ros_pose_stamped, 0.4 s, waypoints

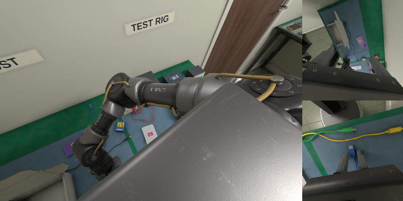R 272 53 23, -8 1 -100, 16 99 0, 27. L 480 279 482, 0 0 -100, 76 -65 0, 110. Base. Camera 106 -44 770, 43 -34 -84, -62 -79 0
right_pose: {position: {x: 0.2717, y: 0.0534, z: 0.0232}, orientation: {x: -0.080, y: -0.996, z: -0.003, w: 0.041}}
right_gripper: {position: 0.0267}
left_pose: {position: {x: 0.4798, y: 0.2795, z: 0.4822}, orientation: {x: 0.908, y: 0.418, z: 0.001, w: 0.001}}
left_gripper: {position: 0.1100}
base: {forward: 0.0000, left: 0.0000, turn_left: 0.000}

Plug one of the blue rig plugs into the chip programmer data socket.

right_pose: {position: {x: 0.2715, y: 0.0535, z: 0.0131}, orientation: {x: -0.080, y: -0.996, z: -0.004, w: 0.037}}
left_pose: {position: {x: 0.4797, y: 0.2796, z: 0.4819}, orientation: {x: 0.908, y: 0.418, z: 0.001, w: 0.001}}
